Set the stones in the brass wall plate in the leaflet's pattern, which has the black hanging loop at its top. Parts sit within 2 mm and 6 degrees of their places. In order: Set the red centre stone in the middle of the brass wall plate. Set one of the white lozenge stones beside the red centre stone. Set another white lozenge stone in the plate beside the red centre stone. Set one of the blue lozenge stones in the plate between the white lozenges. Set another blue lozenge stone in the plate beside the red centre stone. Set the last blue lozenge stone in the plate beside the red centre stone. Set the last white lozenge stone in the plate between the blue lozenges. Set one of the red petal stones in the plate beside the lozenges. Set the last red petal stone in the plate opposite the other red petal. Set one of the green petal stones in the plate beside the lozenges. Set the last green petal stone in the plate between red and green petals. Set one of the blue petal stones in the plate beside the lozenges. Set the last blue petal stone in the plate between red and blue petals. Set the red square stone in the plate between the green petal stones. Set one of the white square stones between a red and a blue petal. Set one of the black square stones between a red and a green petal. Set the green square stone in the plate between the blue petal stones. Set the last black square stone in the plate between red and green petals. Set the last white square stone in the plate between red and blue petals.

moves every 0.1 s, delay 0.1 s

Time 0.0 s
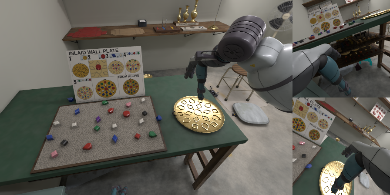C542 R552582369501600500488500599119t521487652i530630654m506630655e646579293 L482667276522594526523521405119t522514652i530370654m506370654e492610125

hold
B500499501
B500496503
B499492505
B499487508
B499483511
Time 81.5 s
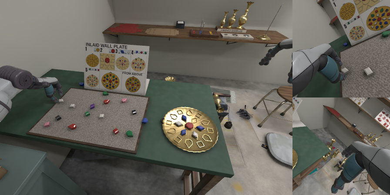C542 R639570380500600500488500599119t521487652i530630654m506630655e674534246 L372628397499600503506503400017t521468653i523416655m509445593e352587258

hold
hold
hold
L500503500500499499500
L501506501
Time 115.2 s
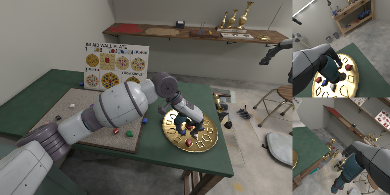C542 R639570380500600500488500599119t521487652i530630654m506630655e674534246 L542623341502600493400502508019t521470653i522415654m509445592e416599309

L469497521501482499500t500501500
L468500521501481500500
L468500521501481500500
L469500521501481500500e473497488
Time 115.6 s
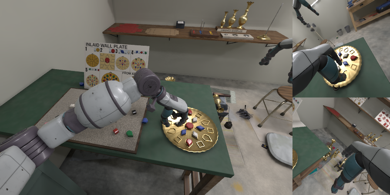C542 R639570380500600500488500599119t521487652i530630654m506630655e674534246 L529622349504600495402503480020t521470653i522413655m509446593e404600303

L469501521500481500500
L469500521500482500500
L469500521501482500500
L469499522501481500500
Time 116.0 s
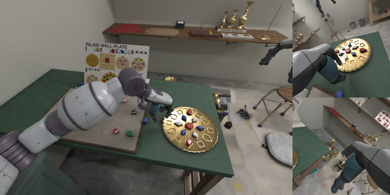C542 R639570380500600500488500599119t521487652i530630654m506630655e674534246 L516622358505600496411503454020t521470653i522413655m509446593e394599298

L469500521501481501500
L469500521501482501500
L469500521501482501500
L469501521501481500500
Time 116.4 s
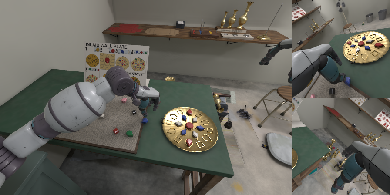C542 R639570380500600500488500599119t521487652i530630654m506630655e674534246 L500622369505600498429502429020t521470653i522413655m509446593e387599293

L469500521501481500500
L469500521501481501500
L469500521501481501500e491497495
L469500521501482501500
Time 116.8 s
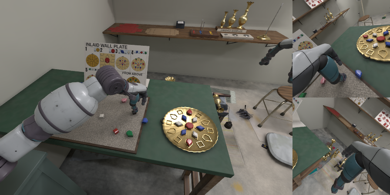C542 R639570380500600500488500599119t521487652i530630654m506630655e674534246 L489622376505600500449503414020t521470653i522413655m509446593e383599289

L469500521501482501500
L469501521500481501500
L469501521500481501500
L469500522501481502500
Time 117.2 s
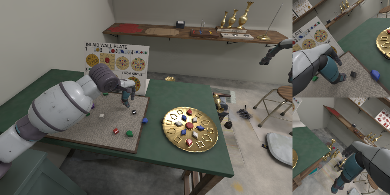C542 R639570380500600500488500599119t521487652i530630654m506630655e674534246 L475622385504600501474503403020t521470653i522413655m509446593e381599288

L470500522501481502500
L470500521500481501500
L470500521500481501500e501496504
L469500522501481501500
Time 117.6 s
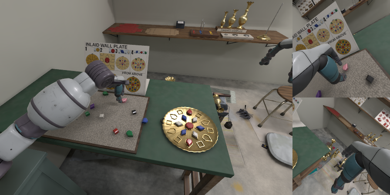C542 R639570380500600500488500599119t521487652i530630654m506630655e674534246 L462622394503600502502502400020t521470653i522413655m509446593e381598288

L469500522501482502500
L469501521500482502500
L470501521500481501500
L470502522500481501500
